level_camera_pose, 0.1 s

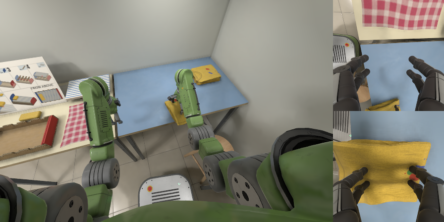R 89 666 487, 0 100 0, -46 -1 89, 93, tips 18 -54 146, 18 55 147, -18 55 147, -18 -55 146. L -282 574 367, -5 98 20, -24 -20 95, 90, tips 18 53 146, 18 -53 147, -18 -53 147, -18 53 147. Base. Head -8 56. Camera 1470, 0 83 56, 100 0 0
R522666372500600500454499589093t500500500i500500500m500500500r500500500 L430643342495598520476480595090t500500500i500500500m500500500r500500500 B500500500 E500500

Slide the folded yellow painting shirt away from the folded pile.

R520667369500600501462500592096t500499500i500501500m500501500r500498500 Li500499499 E499500
